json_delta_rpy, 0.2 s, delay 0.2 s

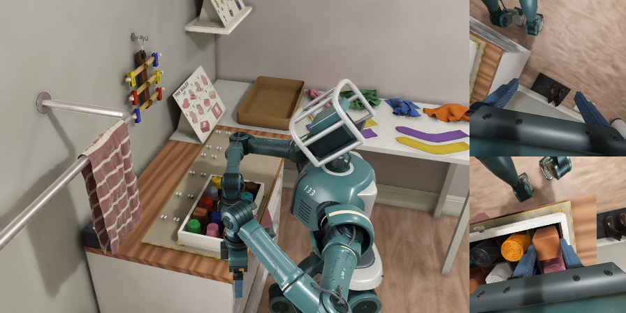R 364 -73 103, 0 0 -100, 29 96 0, 47. L 351 328 290, -1 -1 -100, 0 100 -1, 110. Base. Camera 379 1163 1210, -2 -84 -54, -100 2 0

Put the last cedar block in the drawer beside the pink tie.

{"right": {"position": {"x": 0.3, "y": 0.2, "z": -0.8}, "grip": 0.34}}
